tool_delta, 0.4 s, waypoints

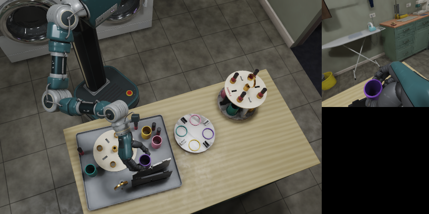R 13 1122 285, 71 66 -26, -35 0 -94, 40, tips 15 19 124, 21 73 125, 4 74 125, -13 68 122, -28 84 109. Base. Camera 2175, 6 91 42, 100 -7 0

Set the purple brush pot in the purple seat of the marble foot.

R543369597511500490486t500521495i500489497m500493498r500498499l500500500 B500500500
